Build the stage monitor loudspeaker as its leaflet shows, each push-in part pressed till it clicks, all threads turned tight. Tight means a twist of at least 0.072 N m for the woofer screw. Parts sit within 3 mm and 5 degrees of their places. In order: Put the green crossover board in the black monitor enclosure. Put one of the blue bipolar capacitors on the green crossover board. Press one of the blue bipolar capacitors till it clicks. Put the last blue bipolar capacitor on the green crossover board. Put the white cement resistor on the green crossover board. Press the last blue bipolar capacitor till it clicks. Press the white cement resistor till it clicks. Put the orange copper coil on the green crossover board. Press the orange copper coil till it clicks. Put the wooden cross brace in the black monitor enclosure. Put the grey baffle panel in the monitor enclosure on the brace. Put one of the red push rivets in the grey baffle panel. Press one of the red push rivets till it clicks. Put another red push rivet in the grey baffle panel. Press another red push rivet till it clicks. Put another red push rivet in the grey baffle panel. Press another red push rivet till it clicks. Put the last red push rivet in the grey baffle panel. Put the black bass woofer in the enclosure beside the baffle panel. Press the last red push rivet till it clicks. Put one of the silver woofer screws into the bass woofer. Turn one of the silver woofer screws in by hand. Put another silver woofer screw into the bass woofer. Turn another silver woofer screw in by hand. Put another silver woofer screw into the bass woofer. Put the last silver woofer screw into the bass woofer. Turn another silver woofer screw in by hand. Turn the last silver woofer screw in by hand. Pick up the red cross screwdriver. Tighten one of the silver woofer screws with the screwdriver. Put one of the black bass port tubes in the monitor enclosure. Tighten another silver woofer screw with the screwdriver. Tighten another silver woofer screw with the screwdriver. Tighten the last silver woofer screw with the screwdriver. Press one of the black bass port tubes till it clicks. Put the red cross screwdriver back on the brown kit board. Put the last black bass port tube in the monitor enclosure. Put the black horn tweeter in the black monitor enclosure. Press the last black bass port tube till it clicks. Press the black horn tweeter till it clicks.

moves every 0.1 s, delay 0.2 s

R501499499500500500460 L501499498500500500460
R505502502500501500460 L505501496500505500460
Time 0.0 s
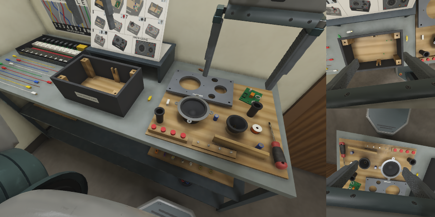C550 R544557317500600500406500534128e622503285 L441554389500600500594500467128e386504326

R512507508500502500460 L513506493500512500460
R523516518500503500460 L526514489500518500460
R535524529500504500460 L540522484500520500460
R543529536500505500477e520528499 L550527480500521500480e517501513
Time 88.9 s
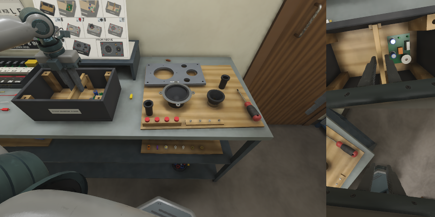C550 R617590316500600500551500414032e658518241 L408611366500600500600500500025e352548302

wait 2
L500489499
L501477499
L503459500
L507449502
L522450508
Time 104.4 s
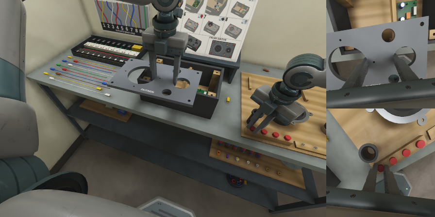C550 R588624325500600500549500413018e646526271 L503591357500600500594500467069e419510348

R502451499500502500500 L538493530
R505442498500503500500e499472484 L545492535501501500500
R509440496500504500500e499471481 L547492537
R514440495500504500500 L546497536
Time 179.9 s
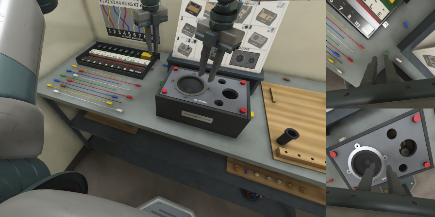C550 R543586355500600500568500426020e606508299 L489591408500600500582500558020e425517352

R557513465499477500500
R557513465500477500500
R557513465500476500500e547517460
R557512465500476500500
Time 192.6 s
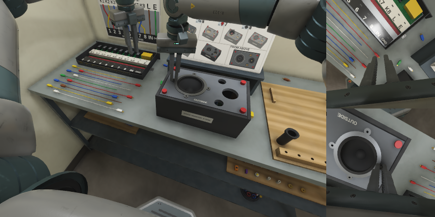C550 R512598369500600500401500514007e578525315 L466591410500600500579500561020e408519347

R501501499500567499500
R501501499501567500500
R501501499501567500500e491486497
R501501499500567500500
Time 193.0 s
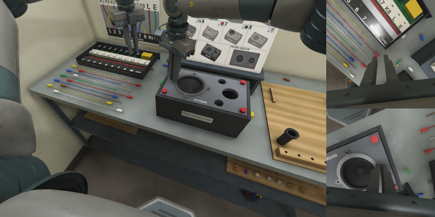C550 R512598369500600499442501581007e576521314 L466591410500600500579500561020e408519347

R501501499500568499500
R501501499500568499500
R501501499500567499500
R501501499501567500500e488486496
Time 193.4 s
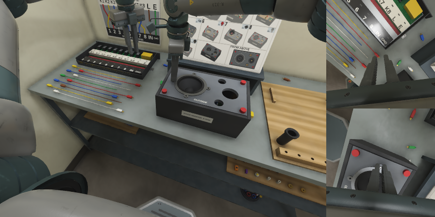C550 R512598369500600499519501598007e574515313 L466590410500600500579500561020e408519347

R501501499501567499500
R501501499501567499500
R501501499500567499500
R501501499500567500500e482486495
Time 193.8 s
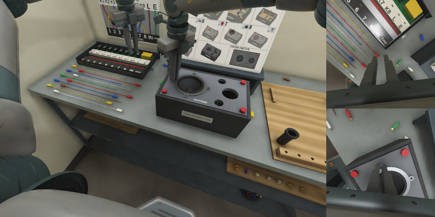C550 R512598369500600500584500554007e571509311 L466590410500600500579500561020e408519347

R501501499500567499500
R501501499500567499500
R501501499500567499500
R501501499501567499500
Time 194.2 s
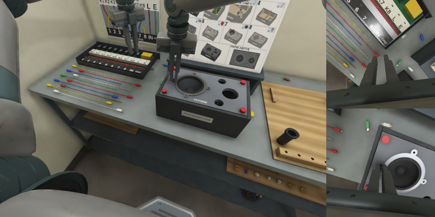C550 R512598369499600499599500486007e566504308 L466590410500600500579500561020e408519347

R501501499501567499500
R501501499500567499500
R501501499500565499500
R501501499500562499500e482496497
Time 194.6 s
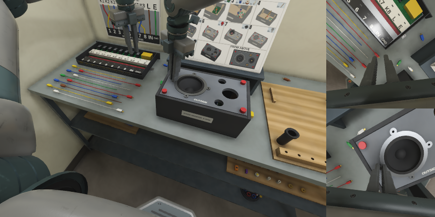C550 R512598369500600500549500413007e559498305 L466590410500600500579500561020e408518347

R501501499500545499500
hold
R501501499500508500500
hold
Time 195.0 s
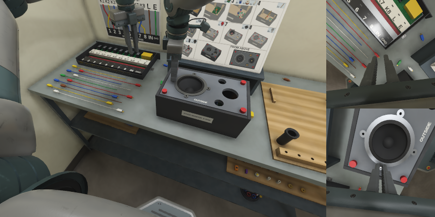C550 R512598370500600500479500402007e553495303 L466591410500600500579500561020e409519347

hold
R501501499500500500510
R501501499500500500508
R500500498500499500500
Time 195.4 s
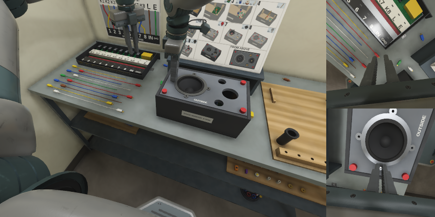C550 R512598369500600500472500404007e553495303 L466591410500600500579500561020e408519347

R500498498500482500500e518513509
R500498497500459500500e539528518
R501499498500442500500e551542523
R502499500501435501500
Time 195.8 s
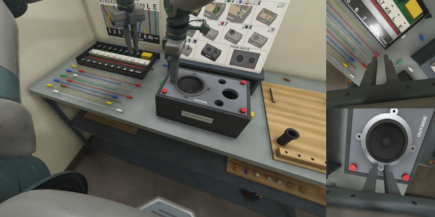C550 R512599369500600499477499403017e554496303 L466591409500600500579500561020e408519347

R502499501501434501500
R502499500501434500500
R504499500501433499500
R503500500500433500500
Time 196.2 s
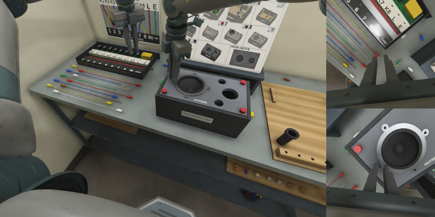C550 R511599369500600499549500413015e569507309 L466591409500600500579500561020e408519347

R501500499500433500500
R500499499500433500500
R500499498500433500500
R500499498500433500500
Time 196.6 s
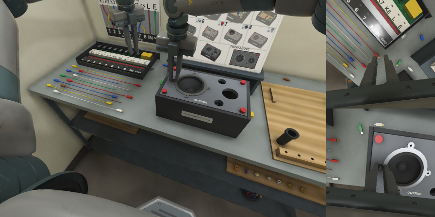C550 R512599369500600500597500475015e573513312 L466591410500600500579500561020e408519347

R500499499500433500500
R501499499500433500500
R500499499500433500500e502514504
R501499498500434500500
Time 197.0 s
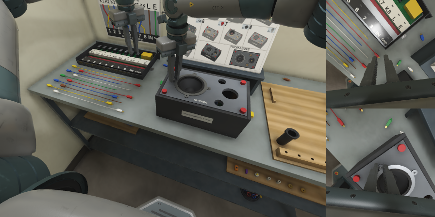C550 R512599369501600500584500554015e576519314 L466591409500600500579500561020e408519347

R500499498500433500500
R500500498499433500500
R500499499499433500500
R501499499500433500500
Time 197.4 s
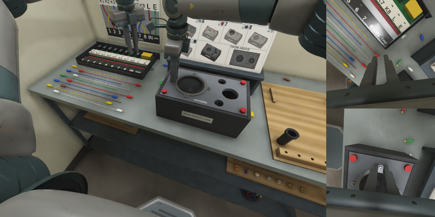C550 R512599369500600500528500596015e578523315 L466591409500600500579500561020e408519347

R501499499500433501500
R502499498500433500500
R501500498500433500500e499508502
R500499498500433500500
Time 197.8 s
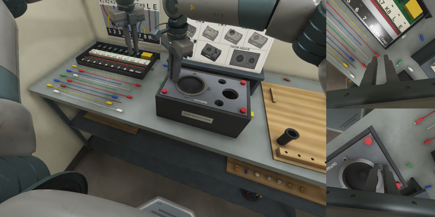C550 R512599369500600500441500581015e579528316 L466591409500600500579500561020e408519347

R500499499500433500500
R500499499500435500500
R501499499500452500500
R501499499500474500500
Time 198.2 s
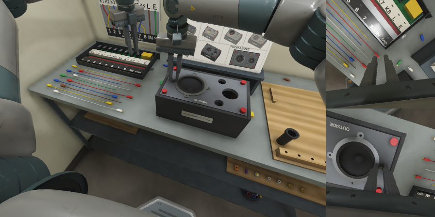C550 R512599369500600500401500512015e579531316 L466591409500600500579500561020e408519347

R501499499500491500500
hold
hold
R500499498500500500485
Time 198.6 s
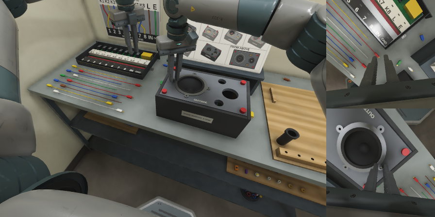C550 R512599369500600500405500469015e579532317 L466591409500600500579500561020e408519347

hold
hold
hold
R501499499500502500500
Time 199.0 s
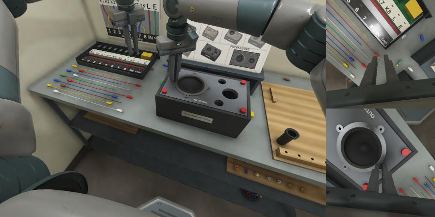C550 R512599369500600500405500469008e579532317 L466591409500600500579500561020e408518347

R501499499500519500500
R501499499501541500500
R501499499501558500500
R501499499500564500500
R501499499500566500500
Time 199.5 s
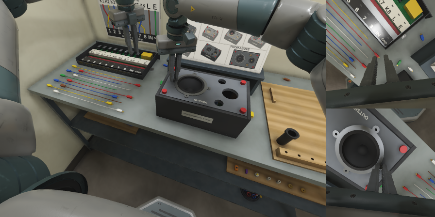C550 R512599369500600500401500489008e579532317 L466591409500600500579500561020e408519347

R501499499500567500500e495490499
R501499499500567500500
R501499499500567499500
R501499499500567499500
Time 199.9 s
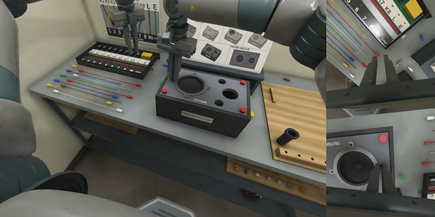C550 R512599369500600500422500563008e579529316 L466591410500600500579500561020e408519347

R501499499501567499500
R501499499501567500500
R500499499501567500500
R501499499501567500500e493488498
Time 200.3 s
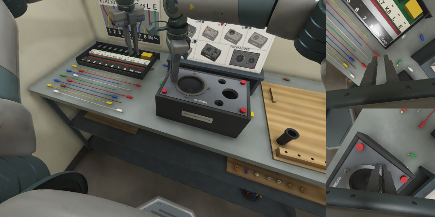C550 R512599369500600499493501600008e578525315 L466591410500600500579500561020e408519347

R500499499500567499500
R501499499500567499500
R501499499501567499500
R501499499501567500500
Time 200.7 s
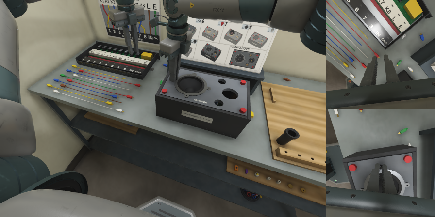C550 R512599369500600499568501573008e576521314 L466591410500600500579500561020e408519347

R501499499501567500500
R501499499501567500500e490485496
R501499499501567500500
R501499499500566499500
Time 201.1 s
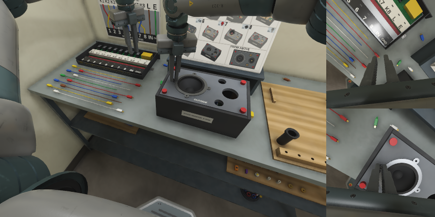C550 R512598369500600499600500501008e575516313 L466590410500600500579500561020e408518347

R501499499500566499500
R501499499500567499500
R501499499500567499500
R501499499501567500500
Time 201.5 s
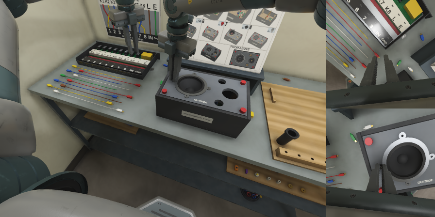C550 R512599369500600500569500428008e571510311 L466591410500600500579500561020e408519347

R501499499501565500500
R501499499500549500500
R501499499500527499500
hold
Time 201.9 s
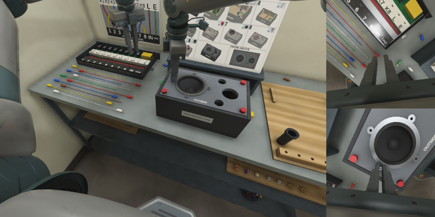C550 R512599369500600500495500400008e567504309 L466591410500600500579500561020e408519347

hold
hold
R501499499500500500510
R501499499500500500507
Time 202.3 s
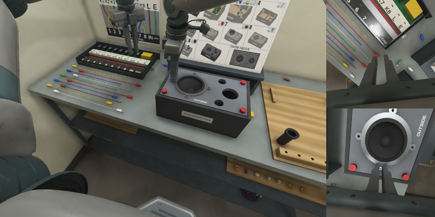C550 R512599369500600499472500404008e565503308 L466591410500600500579500561020e408519347

R501499498500498500500
R500499498501482500500e502505502
R500499498501461500500
R500499498500444501500
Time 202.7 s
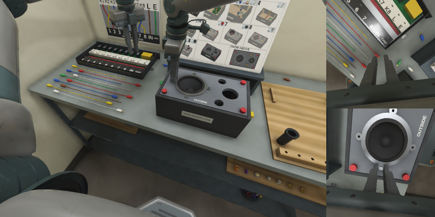C550 R512599369500600499472499404015e564503308 L466591409500600500579500561020e408518347

R501499499500437501500
R501499499500436500500
R501499499500436500500
R500499498500436500500
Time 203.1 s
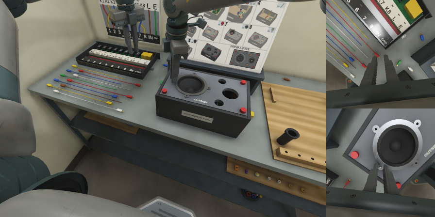C550 R512598369500600500519500402015e569506309 L466590410500600500579500561020e408518347

R500499499500436500500
R501499499500436500500e507517506
R501500499500436500500
R500499498500435501500
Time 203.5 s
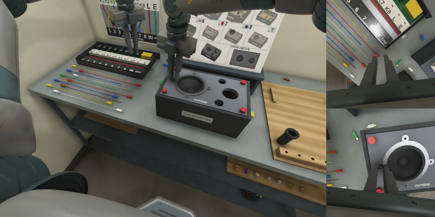C550 R512598369500600500588500452015e573513312 L466590409500600500579500561020e408518347

R500499498500435500500
R501499498500436500500
R501499499500436500500
R501499499500436501500e503514504
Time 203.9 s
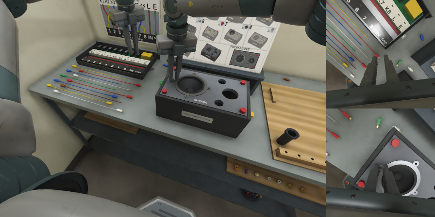C550 R512599369500600500596500528015e575518313 L466591409500600500579500561020e408519347

R500499499500436501500
R501499498500436500500
R500500498500435500500
R501499499500435500500
